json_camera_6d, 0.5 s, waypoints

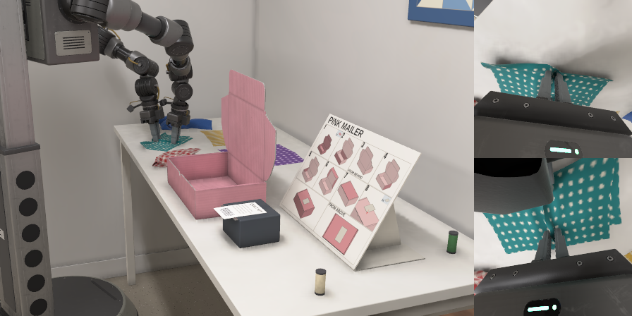R -246 -70 2359, -17 92 35, 36 -27 89, 10. L -322 -80 2388, 16 96 22, 37 -27 89, 9. Base. Camera 1412, 1 -96 -29
{"right": {"position": [-0.246, -0.070, 2.359], "rotation": [-0.916, -0.276, 0.292, 0.365, -0.267, 0.892], "gripper": 0.010}, "left": {"position": [-0.322, -0.080, 2.388], "rotation": [-0.914, 0.060, 0.401, 0.372, -0.270, 0.888], "gripper": 0.009}, "base": [0.000, 0.000, 0.000]}

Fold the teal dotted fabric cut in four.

{"right": {"position": [-0.246, -0.068, 2.360], "rotation": [-0.919, -0.275, 0.282, 0.355, -0.267, 0.896], "gripper": 0.007}, "left": {"position": [-0.323, -0.076, 2.389], "rotation": [-0.920, 0.063, 0.388, 0.358, -0.273, 0.893], "gripper": 0.001}, "base": [0.000, 0.000, 0.000]}
